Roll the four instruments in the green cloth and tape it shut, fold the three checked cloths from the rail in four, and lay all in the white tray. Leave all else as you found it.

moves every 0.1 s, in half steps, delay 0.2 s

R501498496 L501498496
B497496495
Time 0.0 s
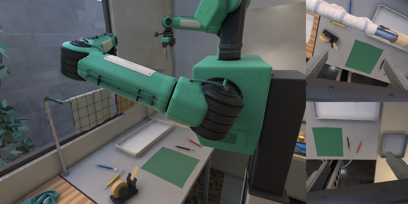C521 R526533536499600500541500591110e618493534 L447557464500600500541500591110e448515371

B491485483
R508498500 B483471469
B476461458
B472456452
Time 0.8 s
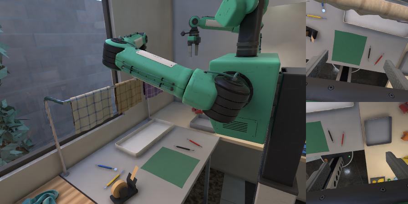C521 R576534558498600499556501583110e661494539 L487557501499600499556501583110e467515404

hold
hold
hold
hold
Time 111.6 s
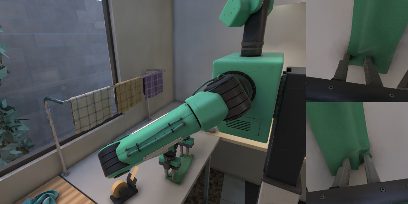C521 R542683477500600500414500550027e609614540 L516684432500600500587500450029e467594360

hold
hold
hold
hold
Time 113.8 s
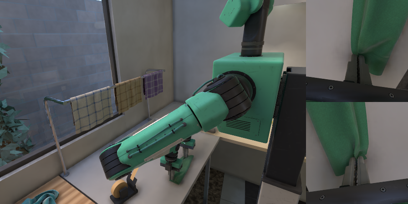C521 R544684476500600500414500550003e610615540 L518685431500600500587500450002e468596360

R504504499 L501504498
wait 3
R504502499 L501502498
R504498499 L501498498
R504494499 L501494498
R502488499 L501488498
R502486499 L502486499
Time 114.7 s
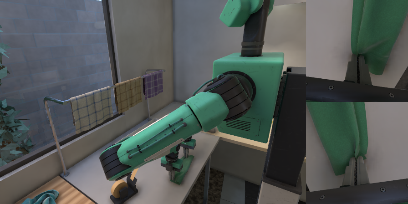C521 R545684476500600500414500550002e611615540 L519685430500600500587500450002e468596359

R502486499 L502486499
R502488499 L502488499
R502492499 L502492499499502498500
hold
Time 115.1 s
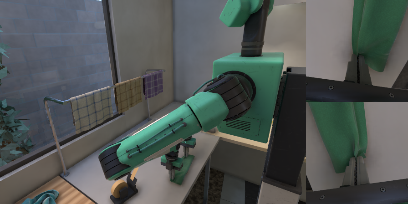C521 R545682476500600500414500550002e611614540 L518683430500600500587500451002e468595359

L502498499500500500500
hold
hold
hold
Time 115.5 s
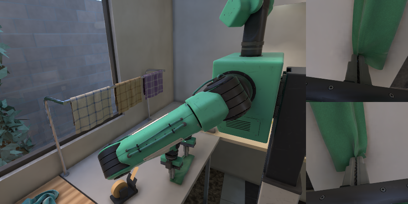C521 R545681476500600500414500550002e611614541 L519682430501600500587499450002e467595359

hold
hold
R501498498
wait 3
L500498500499500498510
L500498500498500499518
L498500501497500497500
L499500502496500495513
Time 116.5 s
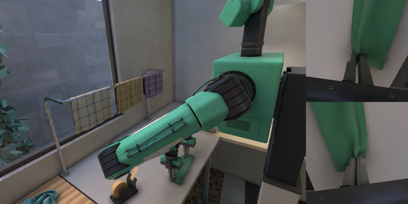C521 R545681475500600500414500550002e611614541 L518682430501600499587499450016e467595359

L497498503496500495500
L498500501498500494505
L498506501498500494500
L498510501497500497500
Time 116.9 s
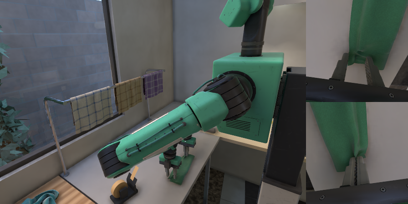C521 R545681475500600500414500550002e611614541 L518682431504600497587495450033e467594360

L501510502
L500508500
hold
L501502498
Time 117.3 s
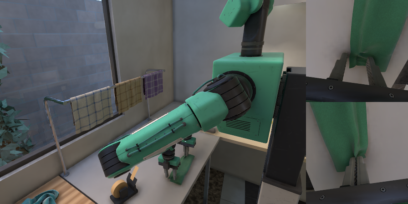C521 R545681475500600500414500550002e611614541 L517684431507600495586492450038e467594360

L502500499
hold
hold
L502500499
L501502498
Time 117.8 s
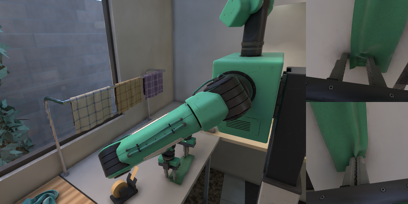C521 R545681475500600500414500550002e611614541 L517685431507600495586492450038e467595360

L501504498
L502504499
L504504499
L504504499499500498496
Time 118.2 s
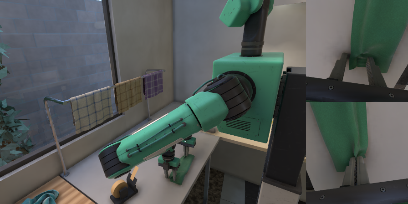C521 R545681475500600500414500550002e611614541 L517685431507600495586492450038e468595360

L506504498499500498500
L507504496499500498492
L509504495
hold
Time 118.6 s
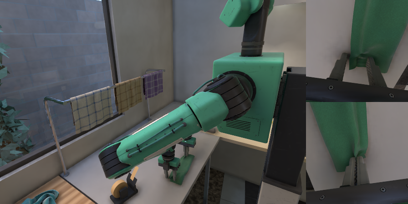C521 R545681475500600500414500550002e611614541 L517685431507600496586492450038e468595360

L511502495
L513502494499500498492
L513502494
L509502495500502500492
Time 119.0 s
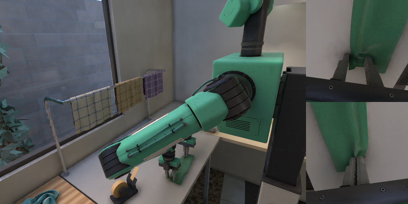C521 R545681475500600500414500550002e611614541 L517686431507600496586492450030e468595360

L509502495
L507502496499500498495
L505504496
L505504496500500500496
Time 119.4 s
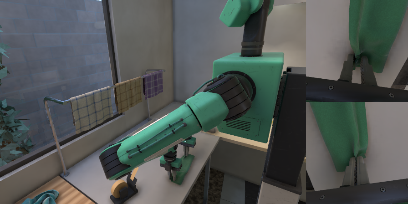C521 R545681475500600500414500550002e611614541 L519686430507600496586492450015e468596360

L506504494
L506502494500500500497
hold
L503504497
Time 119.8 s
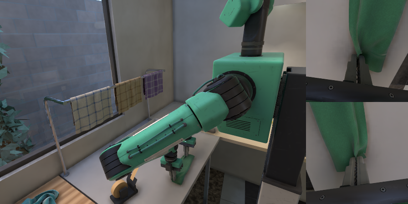C521 R545681475500600500414500550002e611614541 L520686429508600496586491450003e468596359

hold
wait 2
L501500498501500502500
R502496499 L501498498
R503492497 L504492499
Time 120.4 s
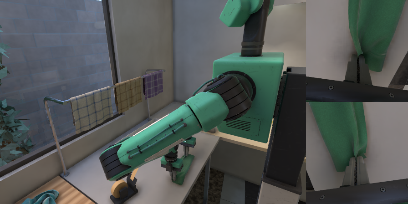C521 R545681475500600500414500550002e611614541 L521686429508600496586491450002e468596359

R503488497 L504486499501500502500
R505484496 L504478499501500504500
R506482498 L504474499501500504500
R506478498 L502470499501502504500
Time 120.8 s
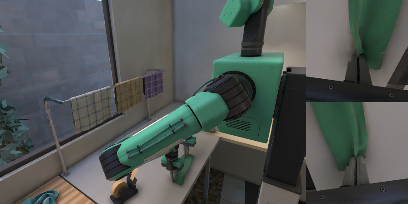C521 R545679475500600500414500550002e610614541 L521684429507600496586492450002e468596359

R503476497 L500468500503502503500
R500476500499502498500 L495468504503502503500
R497476503 L490470507502502506500
R491478505500502500500 L486474510501502504500
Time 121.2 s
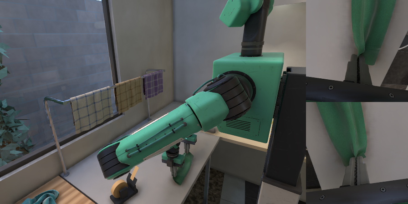C521 R546675475500600500414500550002e610613542 L521677429504600498586495449002e467594358

R488480508500504500500 L483478512501504504500
R486482510500504500500 L479480513
R485484511500504500500 L477482515502504501500
R483486512 L477486515502504501500
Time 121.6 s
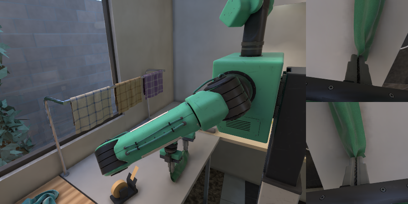C521 R544671476501600500415501552002e609612543 L518673431501600499585498447002e466591359

R483488512500504500500 L478488517
R481492514 L476490518501502502500
R481494514502504501500 L476490518501504502500e491482513
R481496514 L476494516501504502500
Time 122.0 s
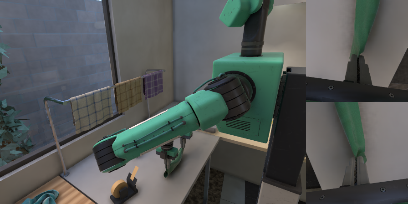C521 R540668479501600499416501555002e607610543 L512670435500600500584499446002e464588359

R481496514500504500500 L476498516
R481498514 L478500517500502500500
R483500512 L482498516500504500500
R486500510501502502500 L485498513
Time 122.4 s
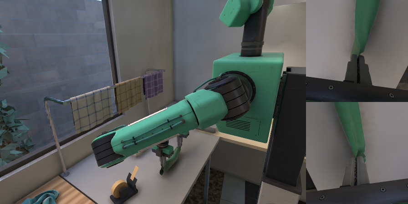C521 R535667482501600500418501557002e605609544 L507669439500600500583500444002e463585361

R490500507 L486498508
R494498506 L491498505
L497498503
R500498500
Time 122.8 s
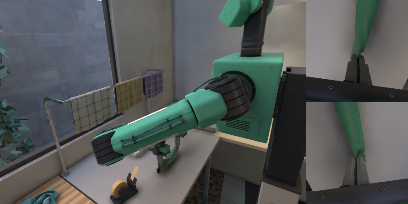C521 R532668484500600500418500558002e604609544 L503669441500600500582500442002e462584363

hold
hold
hold
hold
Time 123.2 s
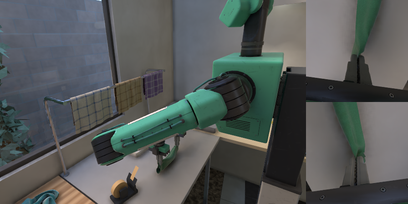C521 R532667485500600500418500557002e604608544 L503669442500600500582500442002e462584363

L501500498
hold
hold
hold
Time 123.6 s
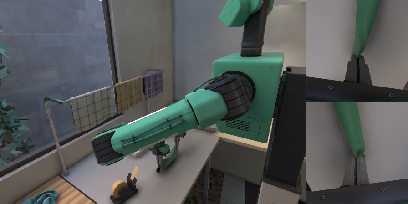C521 R532667485500600500418500557002e604608544 L503669442500600500582500442002e462584363

R502500499 L501500498
R502502499 L502502499
R502508499 L502506499
R502510499500502500500 L502508499
R502512499 L502510499502502499500
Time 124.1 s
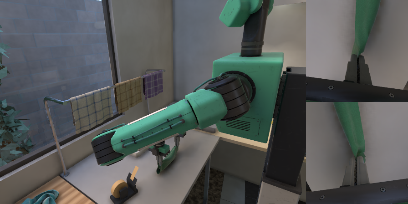C521 R532668485500600500418500557002e604609543 L503670442500600500582500442002e463584363

R504514499499500498500 L504514499
R505516496 L505514496499500498500
R507516496497500497500 L507514496497500497500
R509514495496502495500 L507514496497500497500
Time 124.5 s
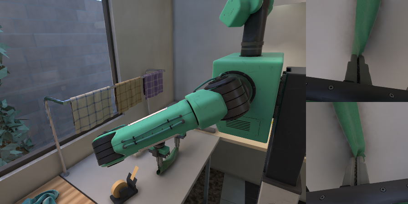C521 R532671485501600500419501558002e604610543 L503672442500600500581500442002e463586363

R511512495496502495500 L508514493496500495500
R512512492496500495500 L510512493496500493500
R512512492496500493500 L512512492496500493500
R510512493493500492500 L512512492496500493500
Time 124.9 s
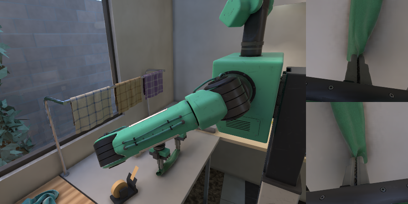C521 R533674484504600497419505558002e605611542 L504676441503600498581496442002e464587363

R510512493493500492500 L512512492493500492500
R512514492493500492500 L512512492493500492500
R514512492493500492500 L510512493493500492500
R512510492495500491500 L510510493495500491500
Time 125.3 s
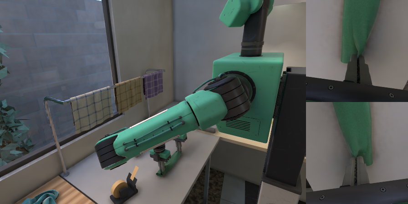C521 R535677482510599493419512558002e605612541 L506679439509599494581489442002e464589364

R510508493496500493500 L511508495496500493500
R507506496496500495500 L507506496496500495500
R505502496 L505504496497500497500
R503500497499500498500
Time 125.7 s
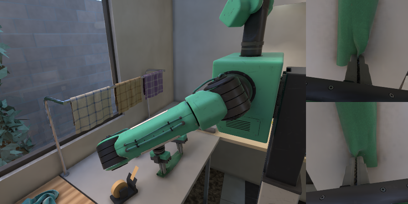C521 R537680481516598489420519557002e605613540 L508681438515598490580482443002e465591364

R502500499
hold
hold
R500498500498500499500 L500498500499500498500
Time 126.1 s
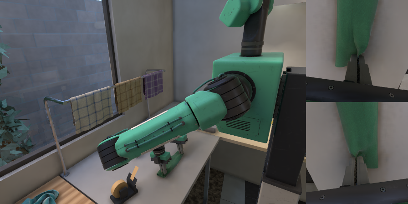C521 R538681480518598488421521557002e605614539 L509682437517598488580480443002e465591365

R500498500496500495500 L500498500496500495500
R498500501495500491500 L498500501493500492500
R499500502492500488500 L498500501492500488500
R497500503490500486500 L497498503489500485500
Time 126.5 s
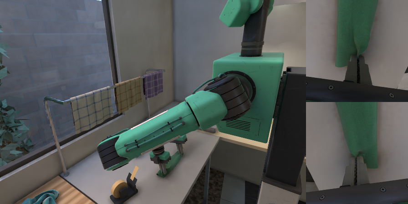C521 R538681481520597486421524556002e604614539 L508682437519597486579476444002e465591365

R497500503490500486500 L497498503489500485500e501500523
R499498502490500486500 L499498502490500486500
R499498502490500486500 L497500503490500486500
R498498501490500486500 L497500503489500485500
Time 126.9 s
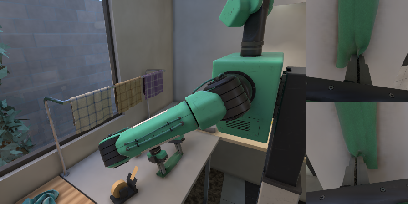C521 R537681481528594480424535554002e601614538 L507682438528594480576465446002e466591368

R496500501490500486500 L499498502490500486500
R498500501493500490500 L498498501493500490500
R501498502496500493500 L498498501496500493500
hold
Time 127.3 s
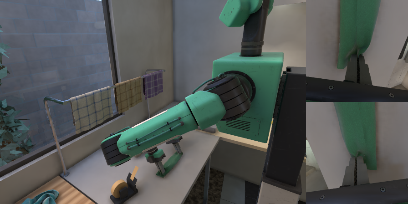C521 R536681482538588473428547551002e598614536 L507682439538588473572453449002e466593372

hold
hold
R500498500500502500510 L502500499500500500510
R498498501500502500512 L500498500500500500512
R498498501
